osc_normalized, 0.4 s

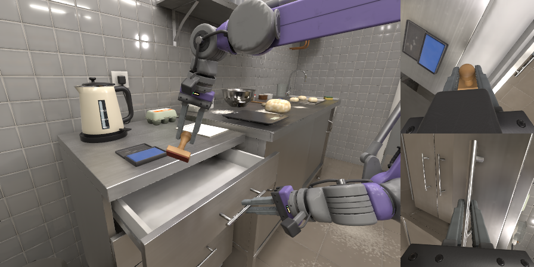R 513 209 760, 86 1 -50, 50 0 86, 12. L 667 303 955, 28 8 -96, -80 -54 -28, 29. Camera 302 621 1110, 67 -69 -29, -72 -70 0

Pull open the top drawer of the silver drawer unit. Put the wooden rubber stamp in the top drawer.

[0.000, 0.000, 0.000, 0.000, 0.000, 0.000, 1.00, -0.092, 0.068, -0.286, 0.291, 0.237, -0.228, 1.00]
